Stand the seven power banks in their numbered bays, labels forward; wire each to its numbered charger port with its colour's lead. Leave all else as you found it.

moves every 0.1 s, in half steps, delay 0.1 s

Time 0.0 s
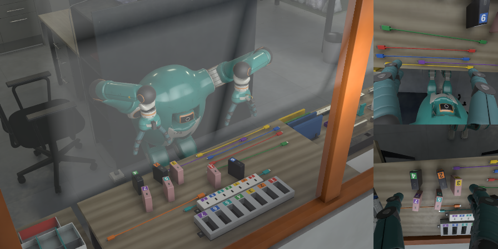C534 R458764602499600501585500552126t500425646i512574647m488574647e404724649 L554768654500600500415500447126t500575645i512426647m488426647e586725720

hold
R500494500 L500494500
R499482502e501484503 L499482502e506504492
R499468502498500499500e499468506 L499468502498500499500e508500489
R499456502e500456509 L499456502e503486490
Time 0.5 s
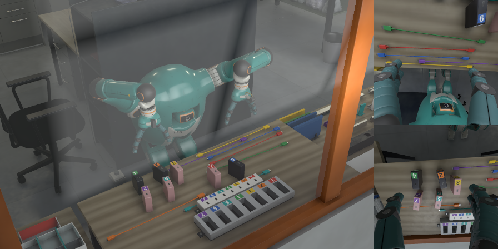C534 R458761602500600500585500552126t500425646i512574647m488574647e404723649 L554765655500600500415500447126t500575645i512426647m488426647e586726719

R499448502e506452510 L499448502e498478492
R499446502e506450510 L499446502e494472494
R499456502500500500500e504452509 L500456500e495468497
R499456502498500499500e503450511 L498456499498500499500e493466501
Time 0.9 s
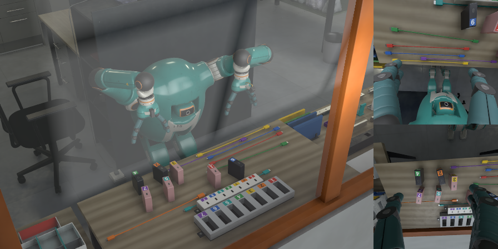C534 R458749602500600500585500552126t500425646i512574647m488574647e405712651 L554753655500600499415500447126t500575645i512426647m488426647e586721718

R500456500e505450512 L499456502e492464502
R499456502e505450512 L499458502e491464504
R499460502e505450512 L499460502e491464504
R500460500e507448513 L500460500e488460505
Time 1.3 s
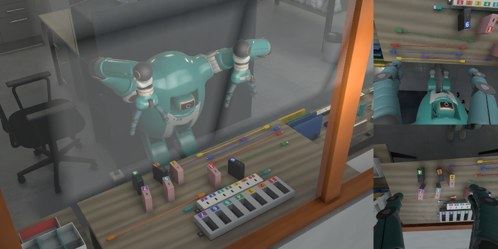C534 R458739603500600499585500552126t500425646i512574647m488574647e406701654 L553744655501600498415500447126t500575645i512426647m488426647e584713718

R500458500e510448515 L500458500e485460508
R503462499e512456511 L500462500e483464507
R502472496e509474500 L501474498e481470506
R503488495502500501500e505490491 L503488495502500501500e482478504
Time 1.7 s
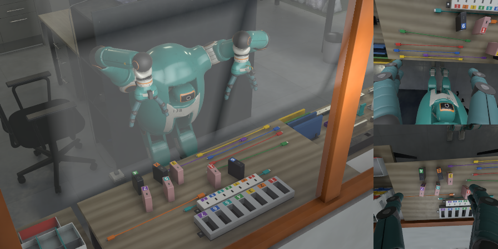C534 R458730603500600499585500552126t500425646i512574647m488574647e409690657 L553735656501600498415500447126t500575645i512426647m488426647e581704720

R504504493504500502500e505504487 L504504493504500502500e488496501
R503508495e503508490 L503508495e496506498
hold
hold
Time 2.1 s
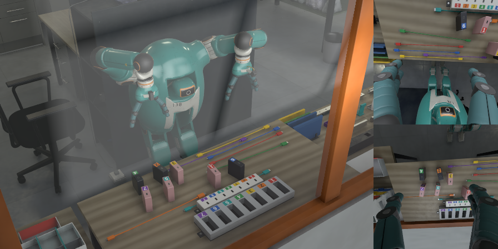C534 R459732601499600501585500552126t500425646i512574647m488574647e410691654 L554736654499600501415500447126t500575645i512426647m488426647e578703719

R498492504 L496490503
hold
E486501
E459504
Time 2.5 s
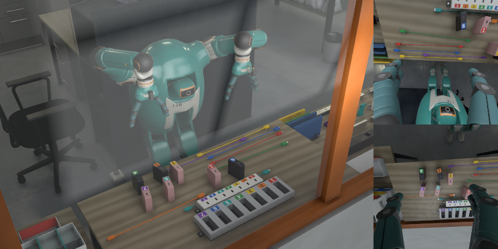C534 R458731602499600500585500552126t500425646i512574647m488574647e409690655 L554735654500600500415500447126t500575645i512426647m488426647e578703720

E425508
E398511
E383512
E386511
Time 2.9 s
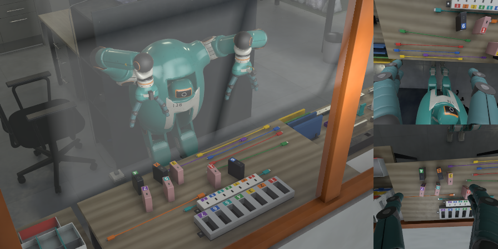C534 R458731602499600500585500552126t500425646i512574647m488574647e409690655 L554735654500600500415500447126t500575645i512426647m488426647e578703720

E406509
E441506
R500498500
hold
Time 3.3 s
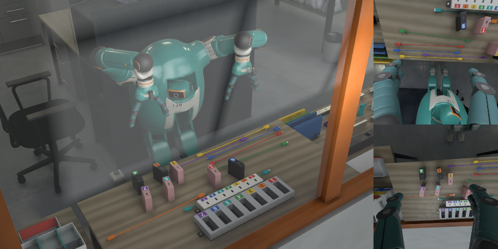C534 R458731602499600500585500552126t500425646i512574647m488574647e410690655 L554735654500600500415500447126t500575645i512426647m488426647e578703720

hold
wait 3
E501500
E516499
E545498
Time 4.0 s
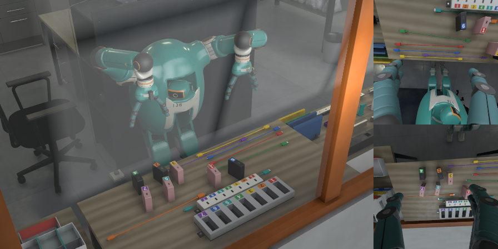C534 R458731602499600500585500552126t500425646i512574647m488574647e410690655 L554735654500600500415500447126t500575645i512426647m488426647e578703720

E579496
E604495
E615494
E607495
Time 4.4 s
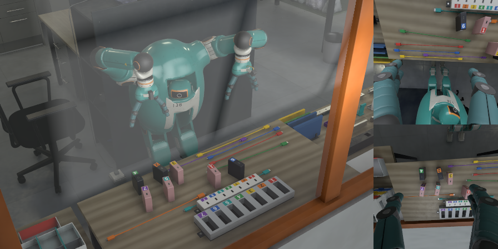C534 R458731602499600500585500552126t500425646i512574647m488574647e410690655 L554735654500600500415500447126t500575645i512426647m488426647e578703720

E581496
hold
hold
hold
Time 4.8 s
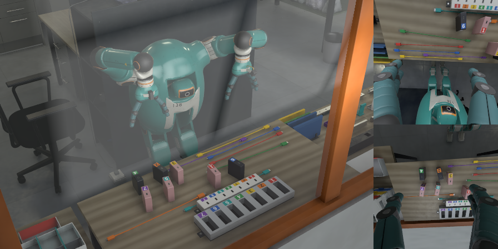C534 R458731602499600500585500552126t500425646i512574647m488574647e410690655 L554735654500600500415500447126t500575645i512426647m488426647e578703720

hold
hold
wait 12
R496498498500502500500
R487494494498504499500
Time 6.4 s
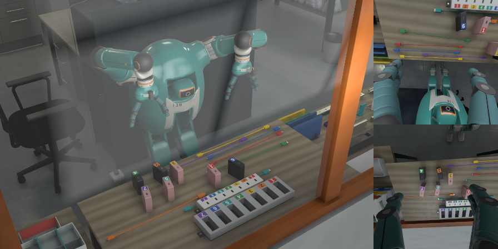C534 R458731602499600500585500552126t500425646i512574647m488574647e410690655 L554735654500600500415500447126t500575645i512426647m488426647e578703720

R478488491495506497500
R468484489492508498500 L500500500
R459480484490512497500e471492515
R450478480489516495500e464490518
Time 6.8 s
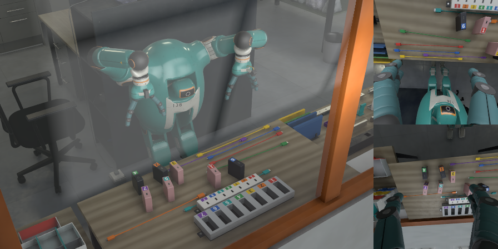C534 R454728600501600497587501548126t500425646i512574647m488574647e406690656 L554735654500600500415500447126t500575645i512426647m488426647e578703720

R439476479487518494500e457492519
R432478480487520494500e451500519
R425484479488520492500e447506519
R420484477487522489500e440510522
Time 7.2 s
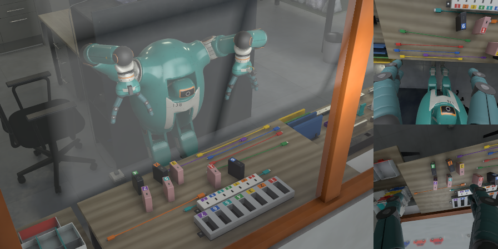C534 R439723595504599486594501534126t500425646i512574647m488574647e394689661 L554735654500600500415500447126t500575645i512426647m488426647e578703720

R416492477486524489500e438514523
R415502479488524488500e436522522
R418512480491522487500e437534516
R425522479492520485500e439538515
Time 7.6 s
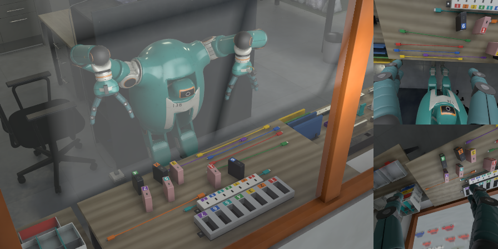C534 R421722590511596476598494517126t500425646i512574647m488574647e380694665 L554735655500600500415500447126t500575645i512426647m488426647e578702720

R434540479495520482500e444546511
R449548477496518480500e449554504
R465558476498514481500e455564496
R483566476498512481500e465568490
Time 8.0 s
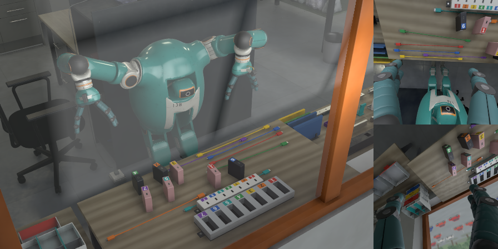C534 R408731585520593470598480504126t500425646i512574647m488574647e368706666 L554735655500600500415500447126t500575645i512426647m488426647e578702720

R501572476500508482500e472568484
R517572475500504487500e484572477
R531568473499500493500e497568470
R536562475497496501500e509552469
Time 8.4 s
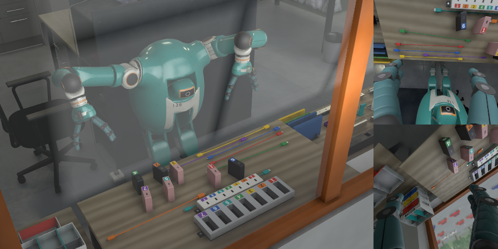C534 R408745580528591469595470499126t500425646i512574647m488574647e365718663 L554735654500600500415500447126t500575645i512426647m488426647e578703720

R538552476495494506500e513548469
R543546476493492510500e519542465
R551530478491490514500e526528468 Le499498502
R557538479493490514500e534530463
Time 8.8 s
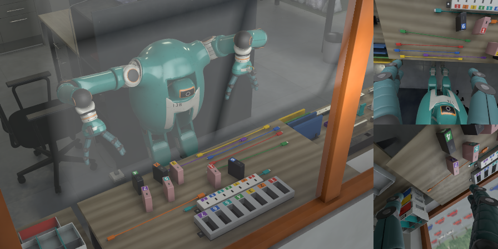C534 R417756575527590466596473505126t500425646i512574647m488574647e368728656 L554734654500600499415500447126t500575645i512426647m488426647e578702720

R564514478488490512500e534520467
R565514485488488512500e532518471
R567510486488488512500e534514472
R564500487487488509500e535506473
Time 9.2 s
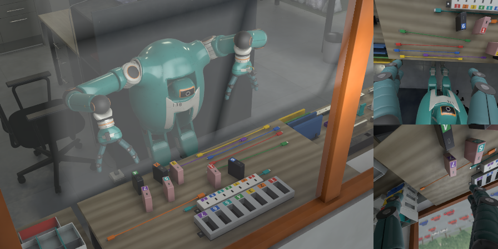C534 R433762570520590461598485516126t500425646i512574647m488574647e377734646 L554735654500600500415500447126t500575645i512426647m488426647e578703719

R560494491487488509500e534502476
R556494494488490510500e533502478
R551494496489492508500e529500481
R545490495490492506500e525498485
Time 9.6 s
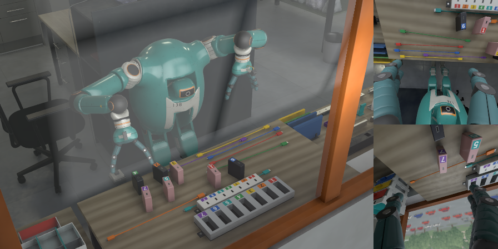C534 R444761568517588455597494524126t500425646i512574647m488574647e383735643 L554735655500600500415500447126t500575645i512426647m488426647e578703720

R535488497491494505500e518496491
R525492499494494504500
R516496499495496502500
R510498498
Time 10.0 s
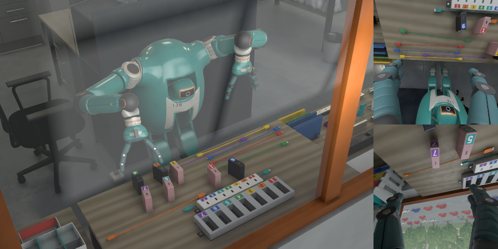C534 R452759567516585450596500529126t500425646i512574647m488574647e388734640 L554735655500600500415500447126t500575645i512426647m488426647e578703720

hold
hold
hold
R499506502t500507500i500494500m500494500 L505504507t500493500i500507500m500507500
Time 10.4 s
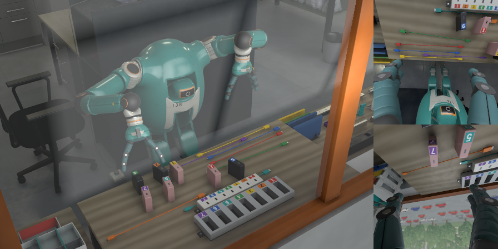C534 R454759567516585449595500530126t500425646i512574647m488574647e389734640 L554735654500600500415500447126t500575645i512426647m488426647e578703720

R499516502t500512500i500488500m500488500 L513510515t500488500i500512500m500512500e516492521
R500530500t500511500i500489500m500489500 L522514528498500499500t500489500i500511500m500511500e528482543
R500544500t500509499i500490499m500490499 L527514544495500497500t500491500i500511500m500511500e538480559
R500558500t500507500i500489500m500489500 L537520562495500497500t500493500i500511500m500511500e549490573
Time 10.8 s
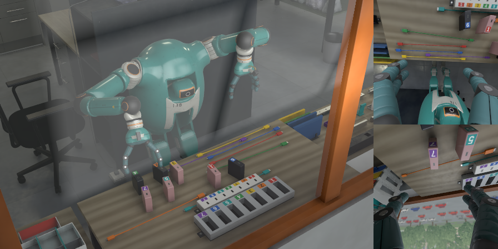C534 R454764567516585449595500530108t500437646i512562647m488562647e388736640 L557737659501600499415500447108t500564646i512438647m488438647e582701724

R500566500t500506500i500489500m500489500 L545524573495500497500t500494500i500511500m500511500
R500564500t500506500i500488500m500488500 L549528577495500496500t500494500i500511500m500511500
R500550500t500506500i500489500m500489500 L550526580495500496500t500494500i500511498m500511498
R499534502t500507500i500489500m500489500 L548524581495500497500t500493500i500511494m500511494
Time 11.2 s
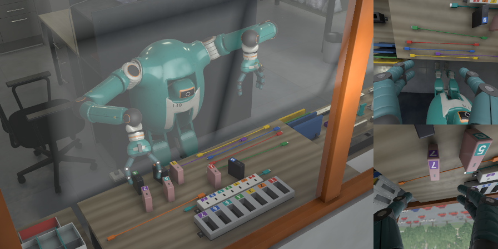C534 R453777567516585449595500530087t500445646i512549647m488549647e386741641 L567743675504600494415500448088t500556646i512451647m488451647e593701742

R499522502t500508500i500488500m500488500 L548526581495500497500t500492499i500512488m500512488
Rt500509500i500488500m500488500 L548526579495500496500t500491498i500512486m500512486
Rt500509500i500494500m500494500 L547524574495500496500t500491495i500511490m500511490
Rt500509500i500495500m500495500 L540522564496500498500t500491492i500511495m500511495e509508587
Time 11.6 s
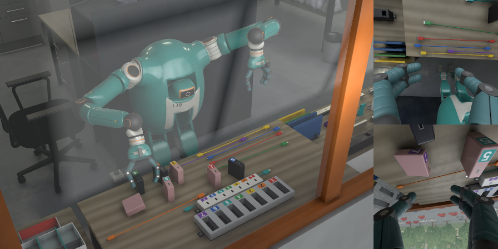C534 R453781567516585449595500530062t500455646i512535647m488535647e385742641 L579749695507599489415500447059t500544644i512469633m488469633e602706769

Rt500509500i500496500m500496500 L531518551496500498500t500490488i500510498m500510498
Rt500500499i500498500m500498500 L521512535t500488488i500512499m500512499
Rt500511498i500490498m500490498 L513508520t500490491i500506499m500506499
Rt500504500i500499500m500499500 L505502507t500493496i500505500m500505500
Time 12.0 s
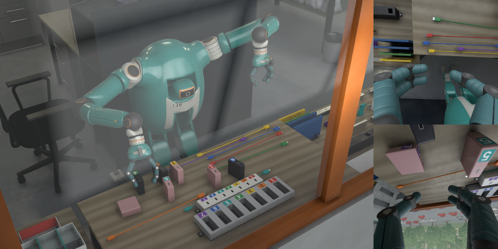C534 R453781567516585449595500530054t500461645i512532647m488532647e385742641 L584752703508599487415500447035t500532632i512479631m488479631e602707779

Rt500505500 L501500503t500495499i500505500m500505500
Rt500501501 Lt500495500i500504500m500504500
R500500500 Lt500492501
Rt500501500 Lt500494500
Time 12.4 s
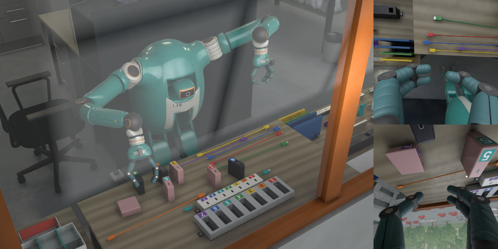C534 R453781567516585449595500530046t500467645i512530647m488530647e385742641 L584752704508599487415500447024t500525629i512484631m488484631e602708781

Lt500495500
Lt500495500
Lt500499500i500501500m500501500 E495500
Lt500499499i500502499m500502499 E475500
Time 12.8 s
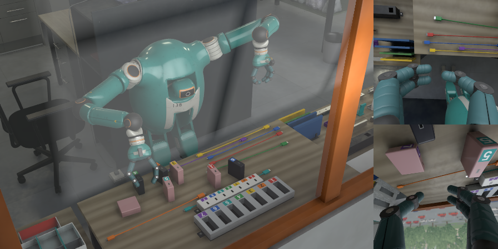C534 R453781567516585449595500530046t500468645i512531647m488531647e385742641 L584752704508599487415500447016t500518630i512485631m488485631e602708780

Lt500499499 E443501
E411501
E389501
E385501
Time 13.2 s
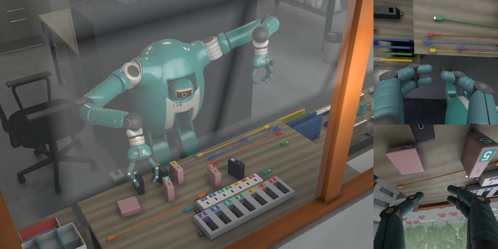C534 R453781567516585449595500530046t500468645i512531647m488531647e385742641 L584752704508599487415500447014t500517629i512486630m488486630e602708780

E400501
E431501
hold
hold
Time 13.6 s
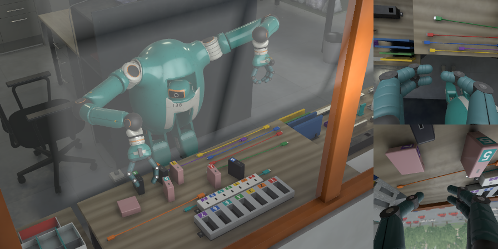C534 R453781567516585449595500530046t500468645i512531647m488531647e385742641 L584752704508599487415500447014t500517629i512486630m488486630e602708780

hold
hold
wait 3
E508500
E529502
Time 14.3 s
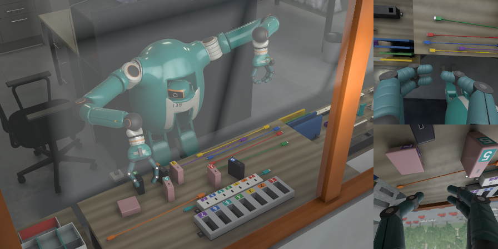C534 R453781567516585449595500530046t500468645i512531647m488531647e385742641 L584752704508599487415500447014t500517629i512486630m488486630e602708780

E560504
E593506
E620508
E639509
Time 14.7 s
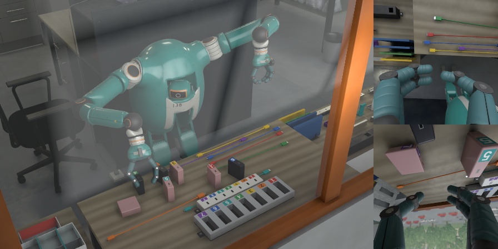C534 R453781567516585449595500530046t500468645i512531647m488531647e385742641 L584752704508599487415500447014t500517629i512486630m488486630e602708780

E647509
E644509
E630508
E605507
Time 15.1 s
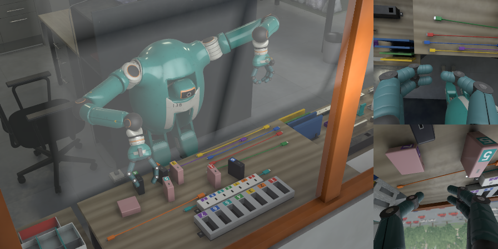C534 R453781567516585449595500530046t500468645i512531647m488531647e385742641 L584752704508599487415500447014t500517629i512486630m488486630e602708780

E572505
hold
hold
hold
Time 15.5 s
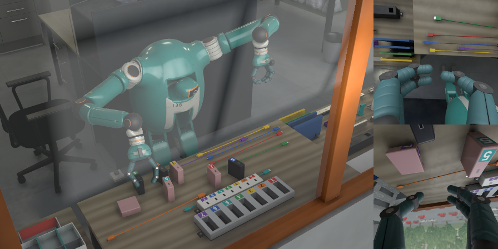C534 R453781567516585449595500530046t500468645i512531647m488531647e385742641 L584752704508599487415500447014t500517629i512486630m488486630e602708780

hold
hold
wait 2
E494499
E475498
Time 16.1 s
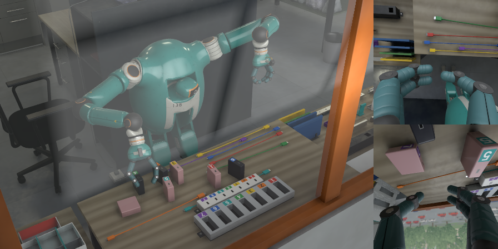C534 R453781567516585449595500530046t500468645i512531647m488531647e385742641 L584752704508599487415500447014t500517629i512486630m488486630e602708780

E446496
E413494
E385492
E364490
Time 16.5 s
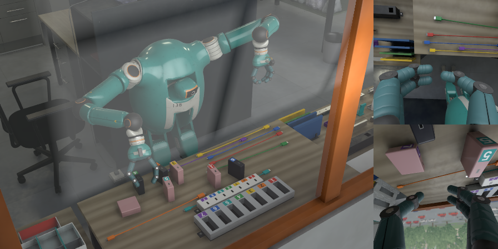C534 R453781567516585449595500530046t500468645i512531647m488531647e385742641 L584752704508599487415500447014t500517629i512486630m488486630e602708780

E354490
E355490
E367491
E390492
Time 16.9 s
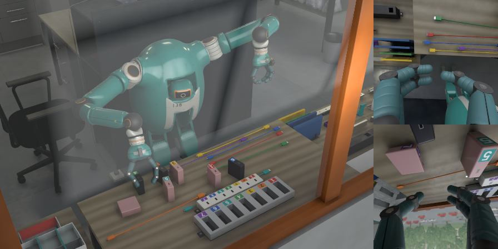C534 R453781567516585449595500530046t500468645i512531647m488531647e385742641 L584752704508599487415500447014t500517629i512486630m488486630e602708780

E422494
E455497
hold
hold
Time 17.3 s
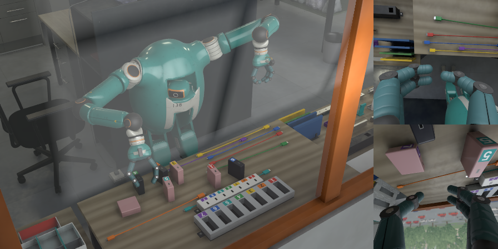C534 R453781567516585449595500530046t500468645i512531647m488531647e385742641 L584752704508599487415500447014t500517629i512486630m488486630e602708780

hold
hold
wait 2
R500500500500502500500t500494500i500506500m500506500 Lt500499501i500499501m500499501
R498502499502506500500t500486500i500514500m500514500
